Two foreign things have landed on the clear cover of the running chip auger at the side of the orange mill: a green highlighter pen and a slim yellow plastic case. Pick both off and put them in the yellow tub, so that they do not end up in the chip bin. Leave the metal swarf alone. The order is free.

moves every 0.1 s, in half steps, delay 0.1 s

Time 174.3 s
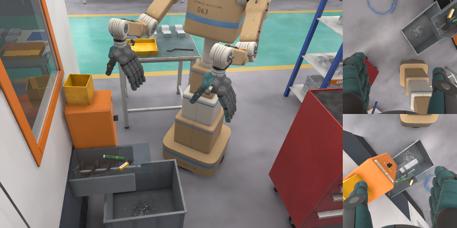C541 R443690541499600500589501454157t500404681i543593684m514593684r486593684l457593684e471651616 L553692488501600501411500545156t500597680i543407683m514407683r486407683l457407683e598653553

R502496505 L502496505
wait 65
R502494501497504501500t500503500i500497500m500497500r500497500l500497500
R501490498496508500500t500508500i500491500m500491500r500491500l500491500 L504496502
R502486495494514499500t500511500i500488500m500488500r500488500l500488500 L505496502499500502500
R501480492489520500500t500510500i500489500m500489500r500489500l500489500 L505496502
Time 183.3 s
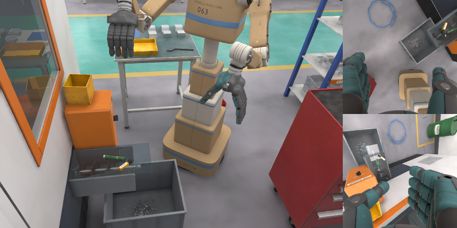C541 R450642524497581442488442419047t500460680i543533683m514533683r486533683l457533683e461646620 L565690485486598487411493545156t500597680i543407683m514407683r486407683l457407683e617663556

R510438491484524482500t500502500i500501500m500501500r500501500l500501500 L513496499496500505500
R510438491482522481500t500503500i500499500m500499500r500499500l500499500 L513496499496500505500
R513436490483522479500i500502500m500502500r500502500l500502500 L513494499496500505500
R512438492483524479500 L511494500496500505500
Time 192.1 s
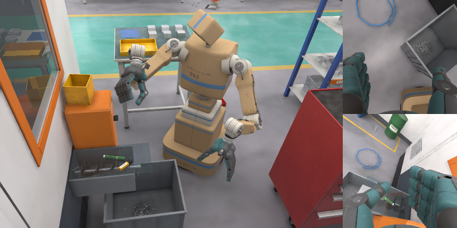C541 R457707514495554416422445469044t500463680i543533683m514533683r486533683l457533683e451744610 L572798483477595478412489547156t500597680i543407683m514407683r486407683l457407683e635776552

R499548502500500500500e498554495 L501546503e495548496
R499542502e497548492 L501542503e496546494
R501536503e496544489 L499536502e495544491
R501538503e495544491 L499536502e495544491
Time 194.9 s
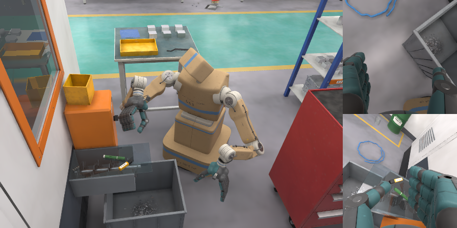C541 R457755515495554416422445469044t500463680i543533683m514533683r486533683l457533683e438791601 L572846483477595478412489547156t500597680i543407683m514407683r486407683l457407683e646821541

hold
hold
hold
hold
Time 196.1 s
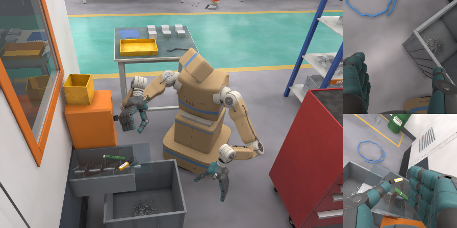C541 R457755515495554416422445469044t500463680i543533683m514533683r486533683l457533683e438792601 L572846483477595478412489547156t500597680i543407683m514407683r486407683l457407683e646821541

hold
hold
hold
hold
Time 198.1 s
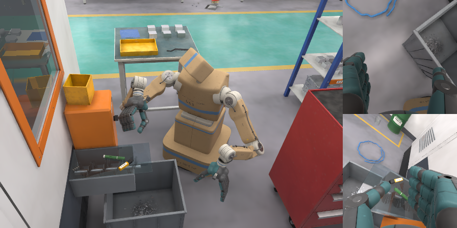C541 R457755515495554416422445469044t500463680i543533683m514533683r486533683l457533683e438792601 L572846483477595478412489547156t500597680i543407683m514407683r486407683l457407683e646821541

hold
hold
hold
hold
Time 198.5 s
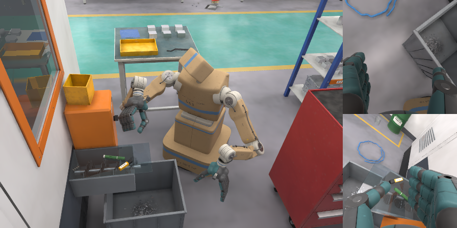C541 R457755515495554416422445469044t500463680i543533683m514533683r486533683l457533683e438792601 L572846483477595478412489547156t500597680i543407683m514407683r486407683l457407683e646821541

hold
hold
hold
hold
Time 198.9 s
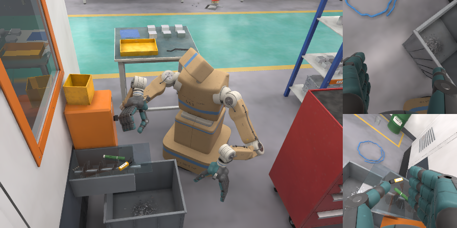C541 R457755515495554416422445469044t500463680i543533683m514533683r486533683l457533683e438792601 L572846483477595478412489547156t500597680i543407683m514407683r486407683l457407683e646821541

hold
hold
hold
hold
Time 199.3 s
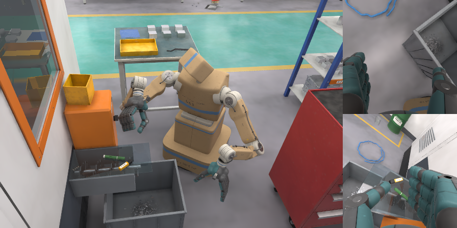C541 R457755515495554416422445469044t500463680i543533683m514533683r486533683l457533683e438792601 L572846483477595478412489547156t500597680i543407683m514407683r486407683l457407683e646821541

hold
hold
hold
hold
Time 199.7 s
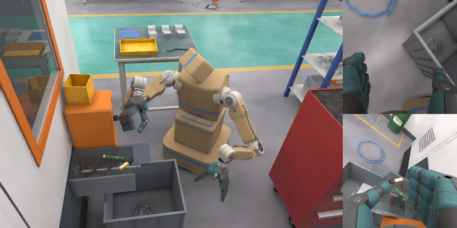C541 R457755515495554416422445469044t500463680i543533683m514533683r486533683l457533683e438792601 L572846483477595478412489547156t500597680i543407683m514407683r486407683l457407683e646821541

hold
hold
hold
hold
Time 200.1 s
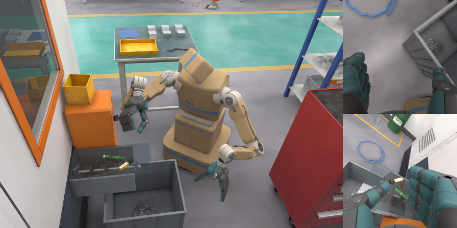C541 R457755515495554416422445469044t500463680i543533683m514533683r486533683l457533683e438792601 L572846483477595478412489547156t500597680i543407683m514407683r486407683l457407683e646821541

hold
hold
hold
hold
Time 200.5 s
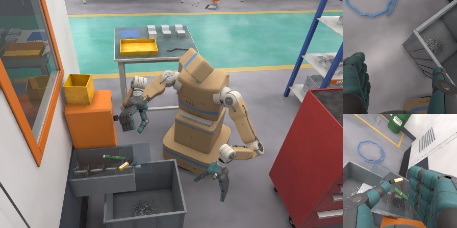C541 R457755515495554416422445469044t500463680i543533683m514533683r486533683l457533683e438792601 L572846483477595478412489547156t500597680i543407683m514407683r486407683l457407683e646821541

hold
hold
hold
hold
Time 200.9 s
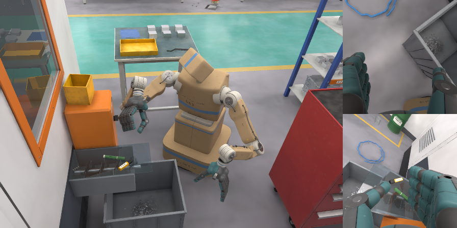C541 R457755515495554416422445469044t500463680i543533683m514533683r486533683l457533683e438792601 L572846483477595478412489547156t500597680i543407683m514407683r486407683l457407683e646821541

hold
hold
R499508502e503518497 L501506503e489516500
R498528499e500536496 L501526503501500498500e493530497
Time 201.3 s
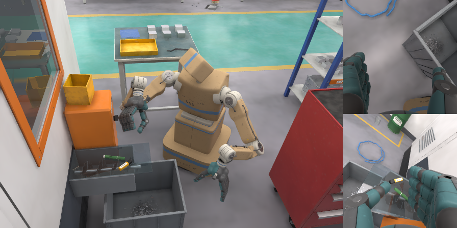C541 R457755515495554416422445469044t500463680i543533683m514533683r486533683l457533683e438792601 L572846483477595478412489547156t500597680i543407683m514407683r486407683l457407683e646821541

R496544498e495550491 L501542503e497542492
R498542499e491550490 L500542500e503542488
R500530504e490542487 L500532500e506536485
R501516507e491530490 L499516502499500502500e504524486
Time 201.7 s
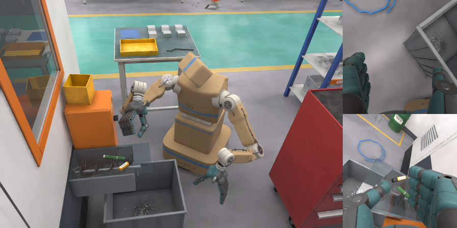C541 R457765514495554416422445469044t500463680i543533683m514533683r486533683l457533683e436800600 L573855483477595479412490546156t500597680i543407683m514407683r486407683l457407683e648828540

R503500508 L500498500
R501490507
hold
hold
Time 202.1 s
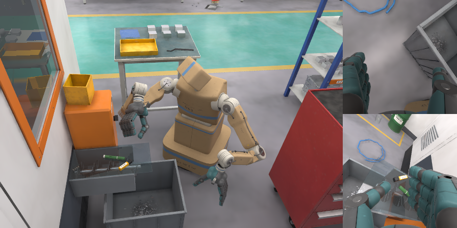C541 R457766515495553416423445470044t500463680i543533683m514533683r486533683l457533683e434802599 L572856483477595478412489547156t500597680i543407683m514407683r486407683l457407683e650829538

hold
hold
L501496503
hold
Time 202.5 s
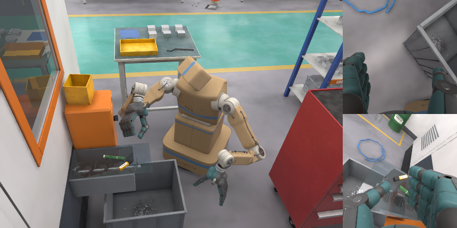C541 R457766515495554416422445469044t500463680i543533683m514533683r486533683l457533683e434802599 L572857483477595479412489547156t500597680i543407683m514407683r486407683l457407683e650829538

hold
hold
hold
hold
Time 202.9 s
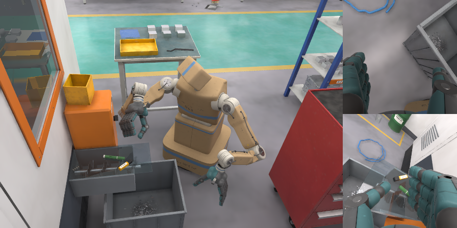C541 R457766515495554416422445469044t500463680i543533683m514533683r486533683l457533683e434802599 L572857483477595479412489546156t500597680i543407683m514407683r486407683l457407683e650829538

hold
hold
hold
hold
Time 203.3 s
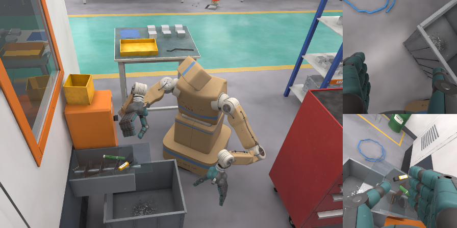C541 R457766515495554416422445469044t500463680i543533683m514533683r486533683l457533683e434802599 L572857483477595479412489546156t500597680i543407683m514407683r486407683l457407683e650829538

hold
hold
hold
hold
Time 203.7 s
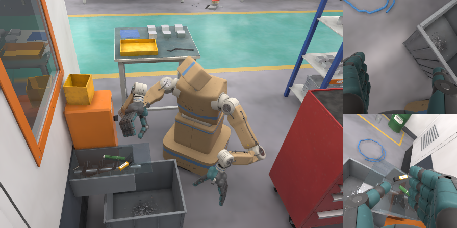C541 R457766515495554416422445469044t500463680i543533683m514533683r486533683l457533683e434802599 L572857483477595479412489546156t500597680i543407683m514407683r486407683l457407683e650829538

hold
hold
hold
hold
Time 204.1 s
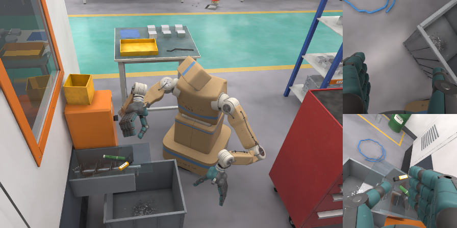C541 R457766515495554416422445469044t500463680i543533683m514533683r486533683l457533683e434803599 L572857483477595479412489546156t500597680i543407683m514407683r486407683l457407683e650829538

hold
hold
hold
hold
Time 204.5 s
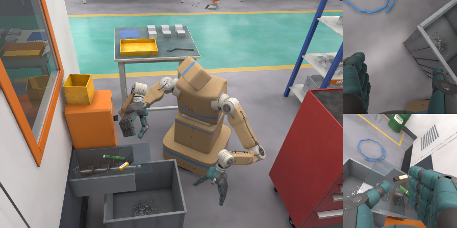C541 R457766515495554416422445469044t500463680i543533683m514533683r486533683l457533683e434803599 L572857483477595479412489546156t500597680i543407683m514407683r486407683l457407683e650829538

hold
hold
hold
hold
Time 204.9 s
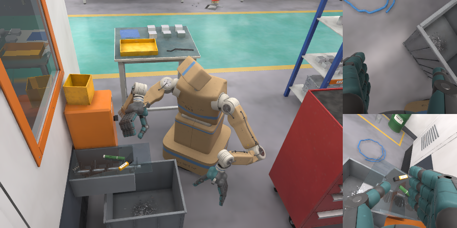C541 R457766515495554416422445469044t500463680i543533683m514533683r486533683l457533683e434803599 L572857483477595479412489546156t500597680i543407683m514407683r486407683l457407683e650829538

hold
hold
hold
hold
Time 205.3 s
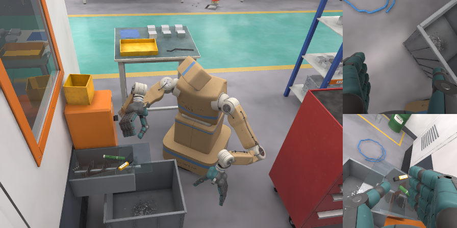C541 R457766515495554416422445469044t500463680i543533683m514533683r486533683l457533683e434803599 L572857483477595479412489546156t500597680i543407683m514407683r486407683l457407683e650829538

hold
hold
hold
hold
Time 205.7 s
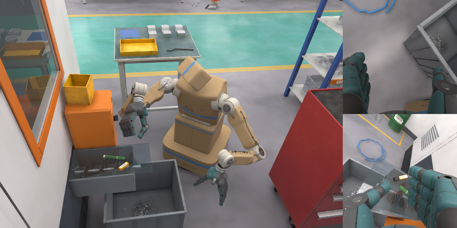C541 R457767515495554416422445469044t500463680i543533683m514533683r486533683l457533683e434803599 L572857483477595479412489546156t500597680i543407683m514407683r486407683l457407683e650829538

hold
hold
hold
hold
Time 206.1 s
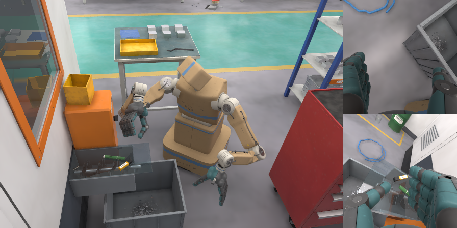C541 R457767515495554416422445469044t500463680i543533683m514533683r486533683l457533683e434803599 L572857483477595479412489546156t500597680i543407683m514407683r486407683l457407683e650829538

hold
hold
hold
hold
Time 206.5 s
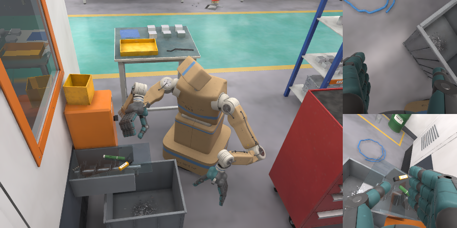C541 R457767515495554416422445469044t500463680i543533683m514533683r486533683l457533683e434803599 L572857483477595479412489546156t500597680i543407683m514407683r486407683l457407683e650829538

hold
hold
R497498497502502496500t500498500i500502500m500502500r500502500l500502500
R494500489501504492500
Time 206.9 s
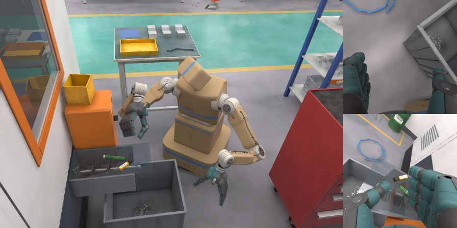C541 R457767515495554416422445469044t500463680i543533683m514533683r486533683l457533683e434803599 L572857483477595479412489546156t500597680i543407683m514407683r486407683l457407683e650829538

R490502478504508486500
R485504469507512484500
R484506462510516478500
R480506461509520474500
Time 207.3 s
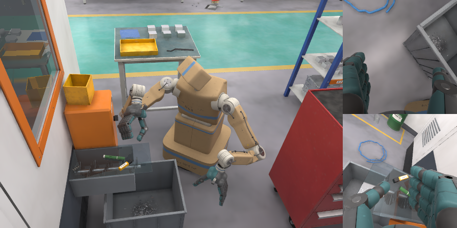C541 R455768508496558419414456473048t500462680i543535683m514535683r486535683l457535683e439801593 L572857483477595479412489546156t500597680i543407683m514407683r486407683l457407683e650829538

R478504460509520474500
R480502461509520474500
R481500463509522474500
R482498466509524474500
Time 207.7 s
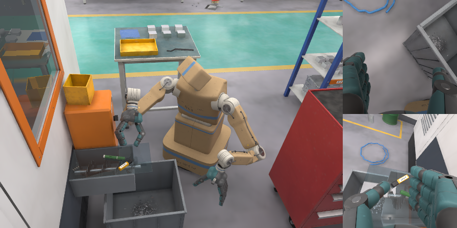C541 R451770500497565424405474482048t500462680i543535683m514535683r486535683l457535683e443798588 L572857483477595479412489546156t500597680i543407683m514407683r486407683l457407683e650829538

R483496469510524476500
R484496471510524476500
R485494474510526476500
R486494478510526478500
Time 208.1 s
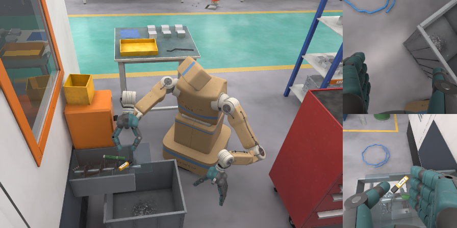C541 R447770492498572431400495498048t500462680i543535683m514535683r486535683l457535683e447791582 L572857483477595479412489546156t500597680i543407683m514407683r486407683l457407683e650829538

R487494481510526478500
R488494482510526478500
R489492484509526480500
R490492489511526481500
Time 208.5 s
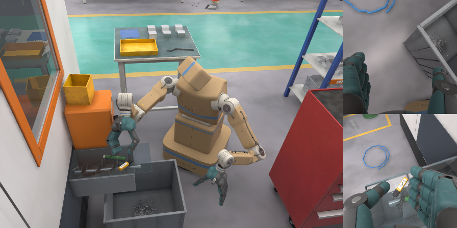C541 R444770486498579439403514521048t500462680i543535683m514535683r486535683l457535683e452781577 L572857483477595479412489546156t500597680i543407683m514407683r486407683l457407683e650829538

R489492491511528481500
R490492493511528481500
R493494497511528481500
R492496499510530483500
